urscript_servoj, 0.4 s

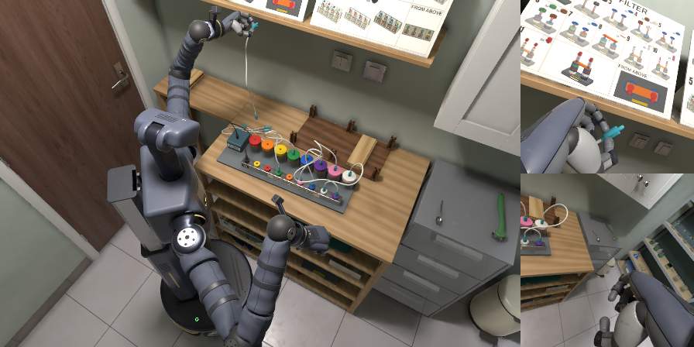R joints 94 76 -51 123 88 -100 45, 423 -325 1228, 0 0 -100, 100 0 0, 15, tips 17 26 106, 17 68 108, 6 43 74, -10 40 66, -21 39 59. L joints 122 80 -57 111 62 -94 99, 446 456 1472, 86 -23 -46, -36 -91 -20, 2, tips 18 -34 106, 19 -57 108, 7 -45 63, -11 -44 55, -22 -42 50. Torso joints 722. Base. Camera 194 -706 2204, 12 57 -81, 97 -24 -3
servoj([1.6480, 1.3216, -0.8959, 2.1489, 1.5285, -1.7440, 0.7779]) # right
rq_move(215) # right
set_thumb([0.017, 0.026, 0.106]) # right
set_index([0.017, 0.068, 0.108]) # right
set_middle([0.006, 0.043, 0.074]) # right
set_ring([-0.010, 0.040, 0.066]) # right
set_little([-0.021, 0.039, 0.059]) # right
servoj([2.1276, 1.3973, -0.9972, 1.9413, 1.0798, -1.6441, 1.7206]) # left
rq_move(250) # left
set_thumb([0.018, -0.034, 0.106]) # left
set_index([0.019, -0.057, 0.108]) # left
set_middle([0.007, -0.045, 0.063]) # left
set_ring([-0.011, -0.044, 0.055]) # left
set_little([-0.022, -0.042, 0.050]) # left
set_torso([0.722])
set_base([0.000, 0.000, 0.0000])

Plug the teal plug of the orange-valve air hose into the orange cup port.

servoj([1.6473, 1.3233, -0.8958, 2.1488, 1.5288, -1.7427, 0.7766]) # right
servoj([2.1953, 1.2990, -0.9486, 1.8066, 1.1544, -1.7198, 1.5895]) # left
rq_move(255) # left
set_thumb([0.018, -0.042, 0.103]) # left
set_index([0.020, -0.049, 0.103]) # left
set_base([0.000, 0.000, 0.0001])
